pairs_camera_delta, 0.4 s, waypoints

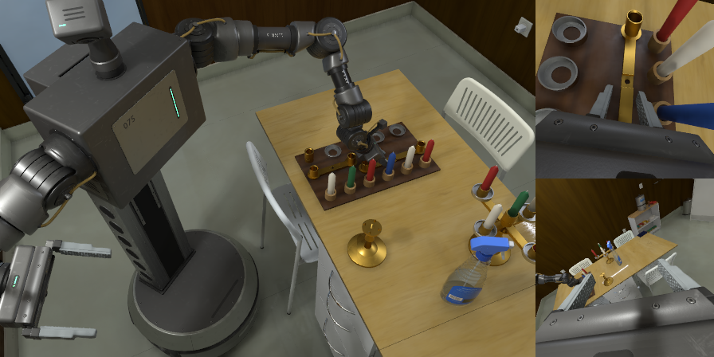R -260 171 671, 97 13 21, -1 87 -49, 110. L 398 -68 1514, 67 33 67, 25 75 -61, 42. Camera 1195, -6 -62 -78

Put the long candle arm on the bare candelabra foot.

R: position x=+0 y=+0 z=+0 rotation rx=+0.0 ry=+0.1 rz=+0.2 | L: position x=+0 y=+0 z=+0 rotation rx=-0.1 ry=+0.0 rz=+0.0 grip=-40
